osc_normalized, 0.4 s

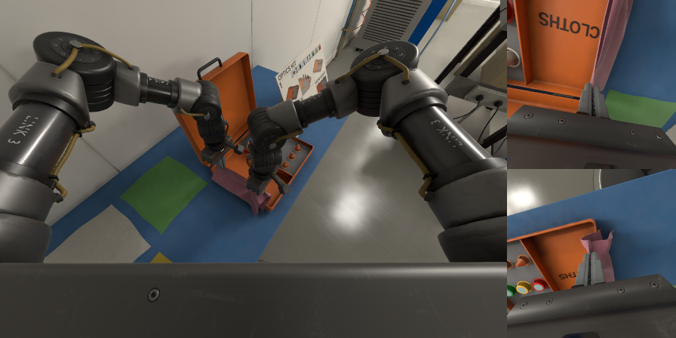R 416 -29 98, 0 1 -100, -81 58 0, 2. L 522 121 97, 0 0 -100, -81 59 0, 3. Base. Head 0 57. Camera 120 0 693, 54 0 -84, 0 -100 0

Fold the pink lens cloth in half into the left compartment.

[0.115, -0.079, -0.086, 0.001, 0.014, 0.001, 0.98, 0.116, -0.080, -0.089, -0.001, 0.018, 0.001, 0.98, 0.000, 0.000, 0.000, 0.000, 0.000]
